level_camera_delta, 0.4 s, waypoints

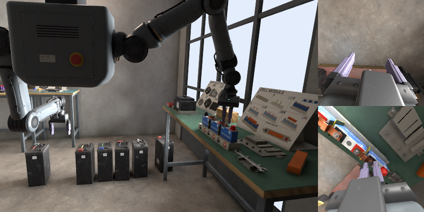R 341 233 908, 0 100 0, 91 0 -42, 16. L -628 424 1187, 0 100 0, 100 0 6, 94. Base. Camera 1175, 1 19 98, 100 -3 0

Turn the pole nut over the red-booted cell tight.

R507500500500390500500 L500500500 B500500500
